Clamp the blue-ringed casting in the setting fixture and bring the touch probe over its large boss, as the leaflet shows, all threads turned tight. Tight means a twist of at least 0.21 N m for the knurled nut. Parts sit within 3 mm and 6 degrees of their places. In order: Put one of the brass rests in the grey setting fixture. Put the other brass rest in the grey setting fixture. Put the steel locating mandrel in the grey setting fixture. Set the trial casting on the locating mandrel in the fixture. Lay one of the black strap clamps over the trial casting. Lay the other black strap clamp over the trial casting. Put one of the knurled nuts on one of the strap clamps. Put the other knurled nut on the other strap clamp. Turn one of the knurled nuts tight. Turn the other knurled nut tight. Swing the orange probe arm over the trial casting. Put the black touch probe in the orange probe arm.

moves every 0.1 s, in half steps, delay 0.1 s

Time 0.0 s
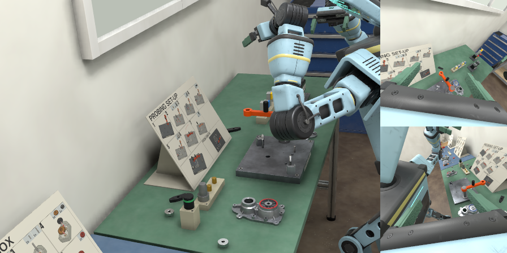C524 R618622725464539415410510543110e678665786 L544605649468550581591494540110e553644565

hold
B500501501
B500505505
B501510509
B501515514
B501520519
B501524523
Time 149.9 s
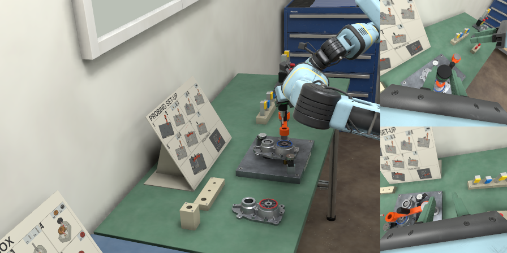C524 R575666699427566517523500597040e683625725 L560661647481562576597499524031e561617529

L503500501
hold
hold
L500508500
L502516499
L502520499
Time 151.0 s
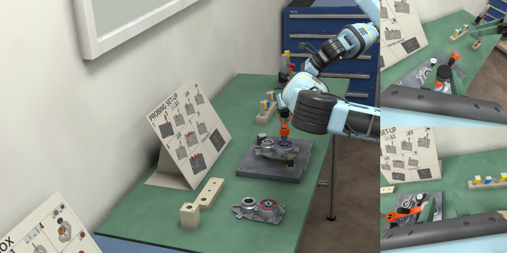C524 R575666699427566517523500597040e683625725 L561669648482562577597499523031e560622531

L500534500e496520506
L500536500e497520508
L500530500e497516503
L500522500
L500510500
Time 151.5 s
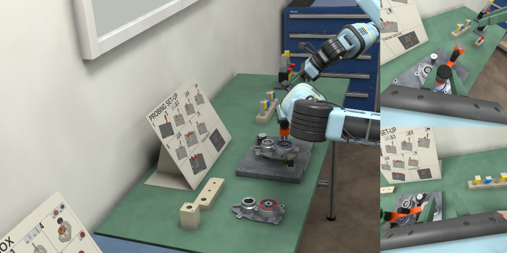C524 R575666699427566517523500597040e683625725 L561678647482562576597499523031e559628532

hold
hold
L500502500500500500515
hold
hold
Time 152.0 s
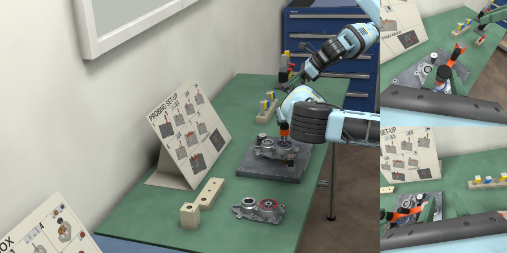C524 R575666699427566517523500597040e683625725 L561680647482562577597499523038e558629532

hold
L501492497
L502476490
L502460484
L505450481
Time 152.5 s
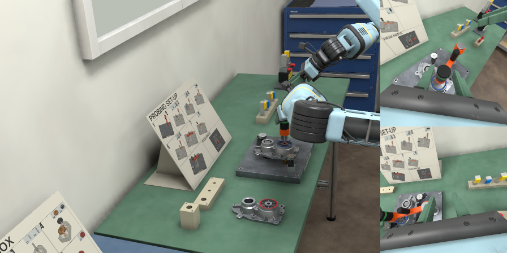C524 R574666699427566517523500597040e683625725 L561676646482562577597499523046e559628531

L507454466
L511462445e509472444
L516472424e512474425
L519482412
L518490419
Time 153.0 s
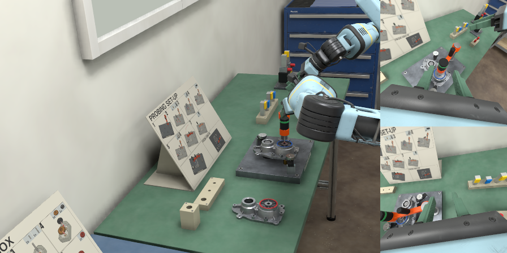C524 R575667699427566517523500597040e683625725 L565666632482561577597499523046e561620518

L513494438
L507496465
L503498488
hold
hold
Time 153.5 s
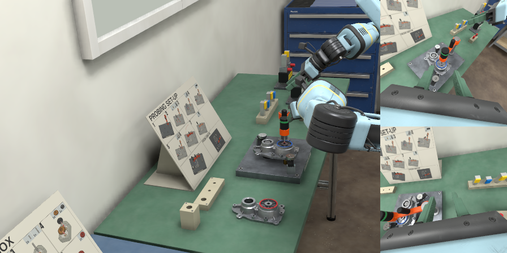C524 R575666699427566517523500597040e683625725 L568665621482562577597499523046e564620504

hold
hold
hold
hold
hold
